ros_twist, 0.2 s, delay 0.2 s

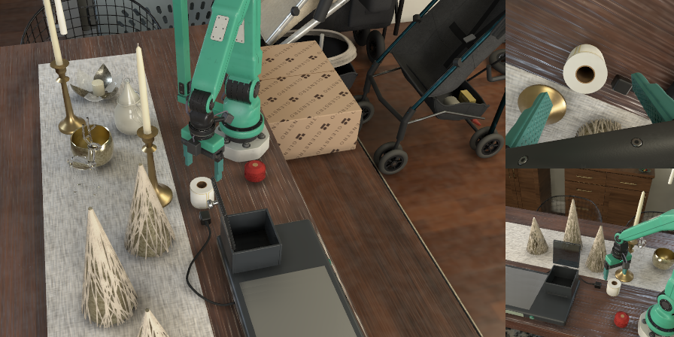R 276 42 126, 1 0 -100, 12 99 0, 93. Camera 1337 771 1264, -66 -36 -66, -50 87 3

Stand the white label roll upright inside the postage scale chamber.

twist: {linear: {x: -0.005, y: -0.001, z: -0.004}, angular: {x: 0.01, y: 0.01, z: -0.03}}
gripper: {position: 0.093}
